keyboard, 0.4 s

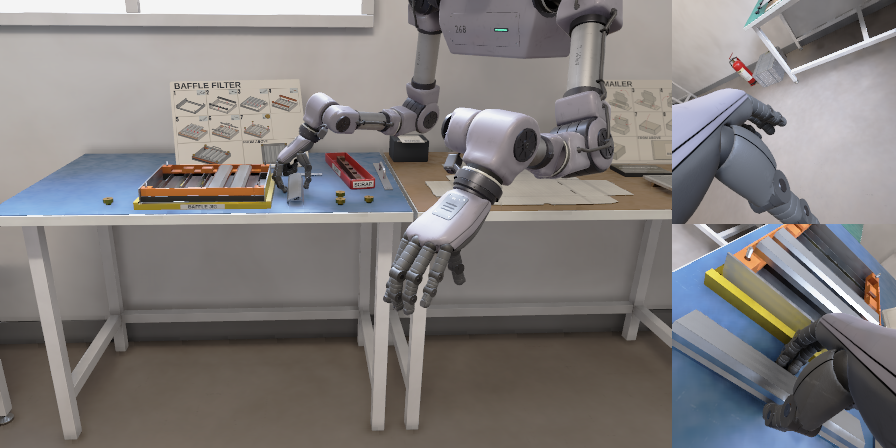R -108 426 1473, 14 99 1, -99 14 -6, 44, tips 15 20 124, 23 79 125, 5 79 125, -11 40 64, -27 38 58. L 128 339 681, 0 100 0, 84 0 54, 96, tips 15 12 123, 26 -105 124, 5 -106 125, -16 -106 122, -40 -102 103. Base. Camera 1225, 0 34 94, 100 -1 0

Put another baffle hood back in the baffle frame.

R> d1 r2 l5 z3 thumb -1 -9 1 index 0 2 1 middle 0 1 1 ring 0 0 3 little 0 0 3
